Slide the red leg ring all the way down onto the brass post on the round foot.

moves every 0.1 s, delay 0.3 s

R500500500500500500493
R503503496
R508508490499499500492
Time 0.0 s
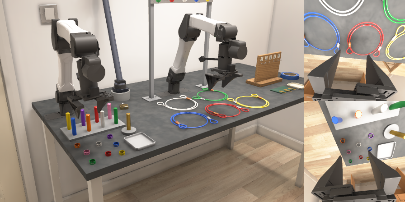C521 R444600478500600500587500549075 L574600551500600500588500548075

R515516482499498500500
R523523476498498500494
R528528471498498500500
R530529469498498500493
R527528472498498500500
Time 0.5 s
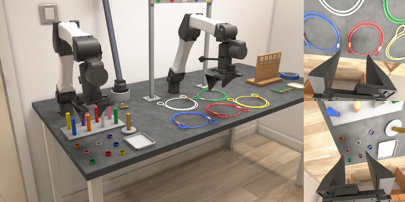C521 R448604474500600500587500550055 L574600551500600500587500549075

R522525477498498500494
R516521482
R511517487498499500500
R507514491498498500500
R505511494498498500500
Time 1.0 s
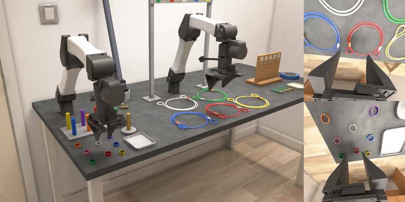C521 R459616462500600498585501553042 L574600551500600500587500548075

R503508496
R502507497
hold
hold
hold
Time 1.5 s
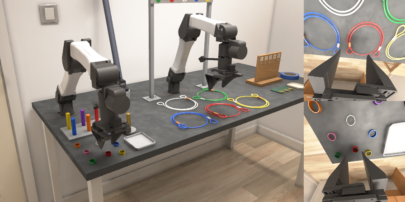C521 R462621459501600496584502555042 L574600551500600500587500548075

R502508499
R504514500499500501497
R504516500
R503515500499500500494
R502512500
R501509500
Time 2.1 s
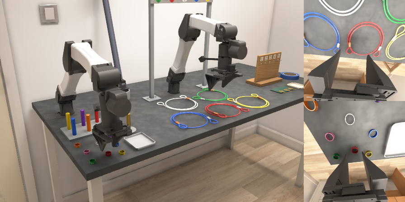C521 R463624458501600495584502555039 L574600551500600500587500548075

R501505500
hold
hold
R500502500500500501497
hold
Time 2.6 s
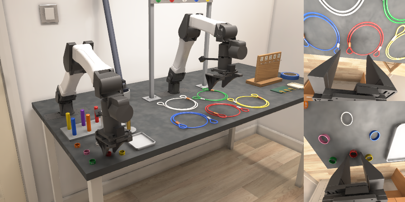C521 R464628458501600494584502555033 L574600551500600500587500548075

R500502499
hold
R500501500500500500486
R499501500
R499501500500500500495
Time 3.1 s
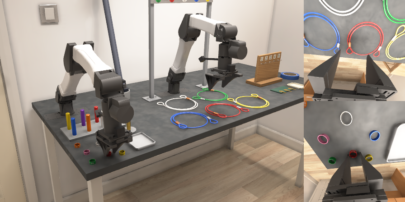C521 R464629458501600494583503555030 L574600551500600500587500548075

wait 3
R500494501
R501485502
R501474506500497500500
R503467512500494500500
R507465523500492500500
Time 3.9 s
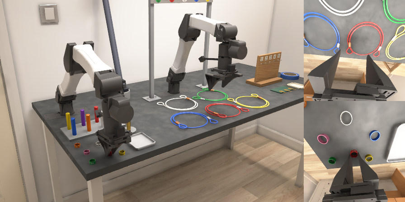C521 R464628458501600494583502555019 L574600551500600500587500548075

R511467533500491500500
R514472542500491500500
R514477546500490500500
R515479548500491501500
R516480547500491501500
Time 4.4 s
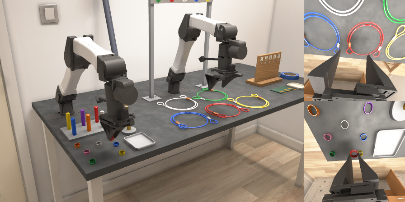C521 R466615466501600495578502562019 L574600551500600500588500548075

R516484545500492501500
R514489542500491500500
R511493535500491500500
R508496528500492500500
R506498521500492500500
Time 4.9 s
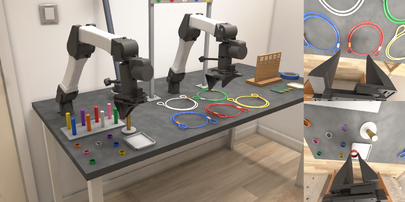C521 R474606487502600495568503573019 L574600551500600500587500548075

R504499515500492500500
R503500510
R503501507
R502502504499499500500
hold
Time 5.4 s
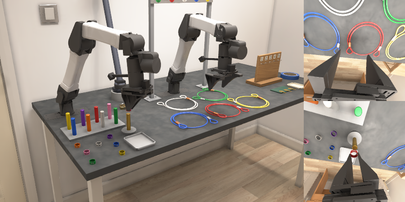C521 R478604499503600496557502582019 L574600551500600500587500548075

hold
R501500500
hold
hold
R498501498500500499500
R495503496501501499500
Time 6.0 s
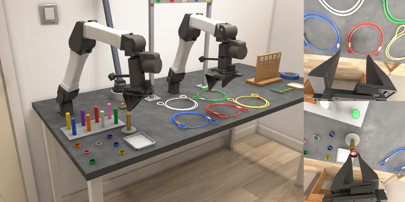C521 R479605501502600495555503584019 L574600551500600500587500548075

R496504497
R497504497
R499503498
hold
hold
hold
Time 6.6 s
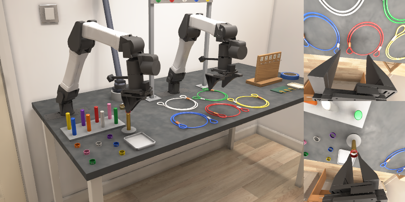C521 R477607500503600496556502583019 L574600551500600500587500548075

R501501501500499499500
R502503502
R501506501
R501507500
R501510500
R501513500
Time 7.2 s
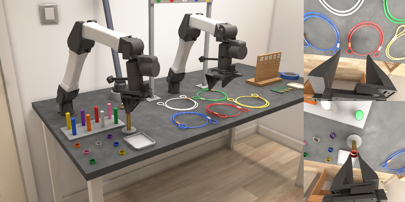C521 R477608500503600496556502583019 L574600551500600500587500548075

R501517501
R501521501
R501524500
R501525500
R501523500
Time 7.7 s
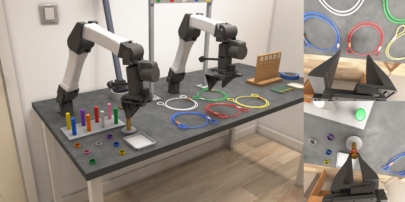C521 R478614500503600496555502583019 L574600551500600500588500548075

R501520500
R501515500
R501511500
R501508500
R500505500
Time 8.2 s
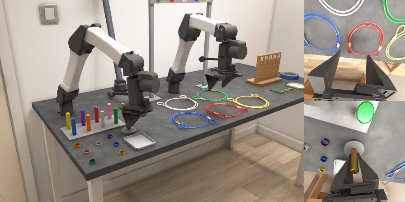C521 R478624500503600496555502583019 L574600551500600500588500548075

hold
hold
R500502500500499500517
hold
hold
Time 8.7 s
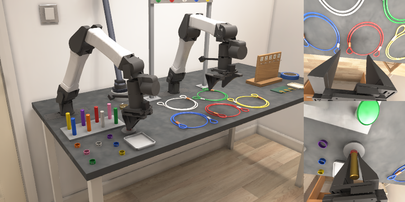C521 R478626500503600496555501583019 L574600551500600500587500548075

R501502500
R501498500
R501491499
R501481499
R501471499
R500461500500500500510
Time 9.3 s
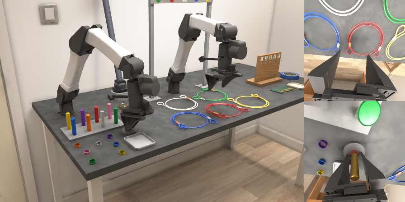C521 R478626501503600496555502583036 L574600551500600500588500548075

R498451501
R493450504500500500515
R487458509
R482472512500500500514
R481484512
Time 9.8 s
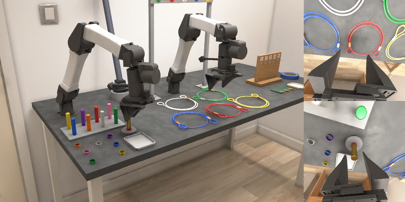C521 R478612500503600496555502583046 L574600551500600500587500548075

R485492509
hold
hold
R498499501
hold
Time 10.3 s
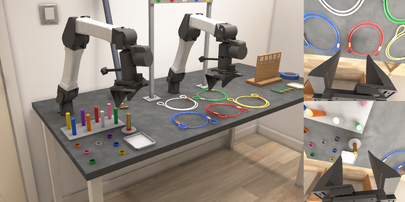C521 R471600504504600496555502583075 L574600551500600500587500548075

hold
hold
hold
hold
hold
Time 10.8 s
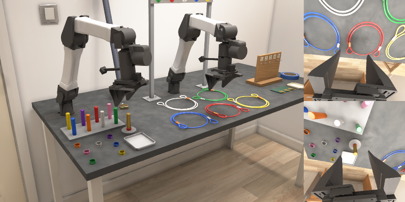C521 R470599505503600496555502583075 L574600551500600500588500548075

hold
hold
hold
hold
hold
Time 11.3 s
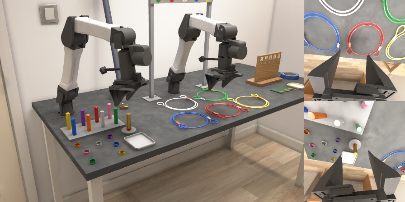C521 R470599505503600496555502583075 L574600551500600500588500548075

done
